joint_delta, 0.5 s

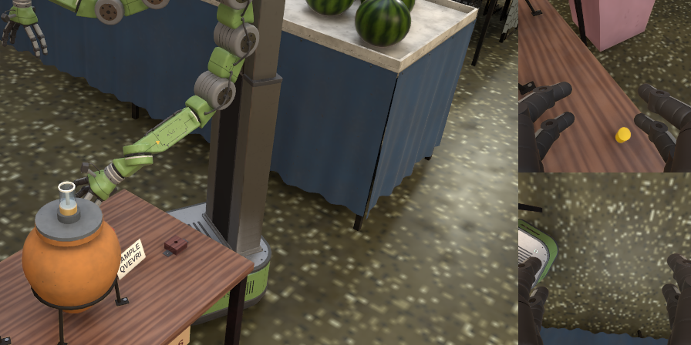R joints 32 17 34 60 129 141 151, 522 -452 328, 6 4 -100, 56 -83 0, 126, tips 18 -74 147, 18 74 147, -18 74 147, -18 -74 147. L joints 15 -14 27 60 49 -35 47, 573 244 136, 77 -13 -63, -17 -99 0, 68, tips 18 42 147, 18 -42 147, -18 -42 147, -18 42 147. Torso joints 775. Base. Camera 936 1762 1344, -45 -69 -56, -87 49 10

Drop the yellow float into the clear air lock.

L486548413463612523339501t500500500i500500500m500500500r500500500 B500500500
